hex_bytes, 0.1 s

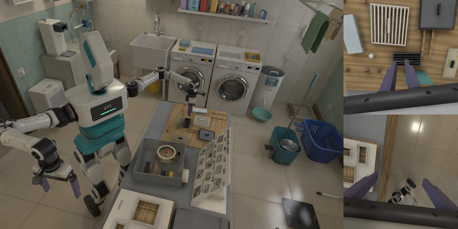R -405 834 507, 0 100 0, -98 0 17, 128. L 206 1006 1320, -1 100 -1, -5 -1 -100, 23. Base. Camera 1105, 4 61 79, 100 -7 0

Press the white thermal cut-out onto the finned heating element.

8008008008008008000008606ED83D7F57F271CD2F800800800
